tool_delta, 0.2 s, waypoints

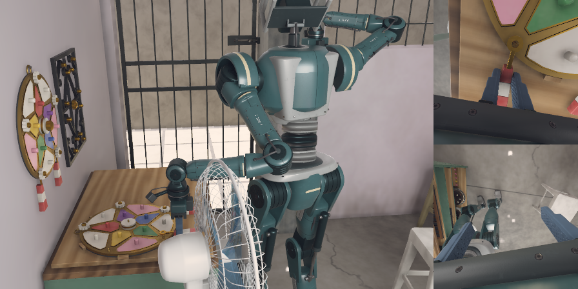R 415 298 1780, 0 100 0, 89 0 45, 110. L -127 702 1124, -1 100 0, -10 0 100, 19. Base. Camera 753, 0 34 94, 100 1 0

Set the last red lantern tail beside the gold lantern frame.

L500501502500499499481 B500500500
